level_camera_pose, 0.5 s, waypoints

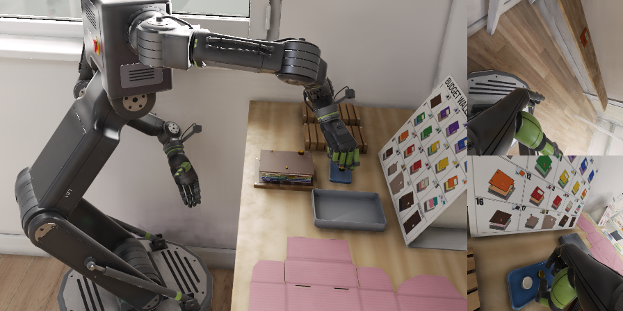R 325 820 1342, 0 100 0, 56 0 -83, 12, tips 17 28 106, 17 66 108, 6 44 74, -10 40 66, -21 39 60. L -112 1008 1490, 2 8 -100, -54 -84 -7, 96, tips 15 12 123, 21 -106 124, 4 -106 125, -13 -107 122, -28 -104 102. Base. Camera 1616, 2 51 86, 100 -3 0
R581705586500600500556500417012t500500500i500500500m500500500r500500500l500500500 L472752623502508400446416493096t500500500i500500500m500500500r500500500l500500500 B500500500

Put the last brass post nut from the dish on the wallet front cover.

R581709585500600501556500417012t500499500
